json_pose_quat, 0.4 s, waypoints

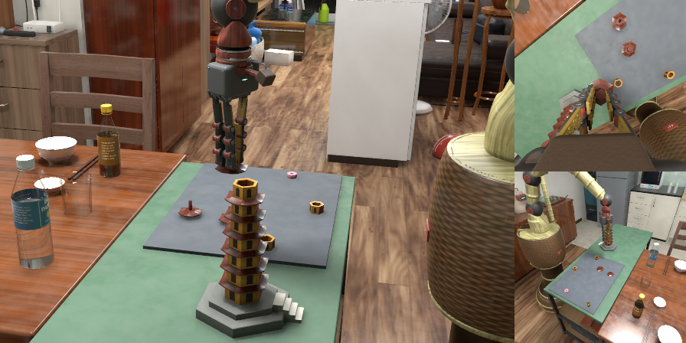R 594 164 225, 1 0 -100, -50 -87 0, 22. Base. Camera 337 1301 649, 17 -92 -37, -98 -19 2
{"arm": {"position": [0.594, 0.164, 0.225], "rotation": [0.001, 0.967, -0.256, 0.004], "gripper": 0.022}, "base": [0.000, 0.000, 0.000]}

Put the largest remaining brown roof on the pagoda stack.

{"arm": {"position": [0.554, 0.273, 0.277], "rotation": [-0.001, 0.967, -0.256, 0.001], "gripper": 0.014}}
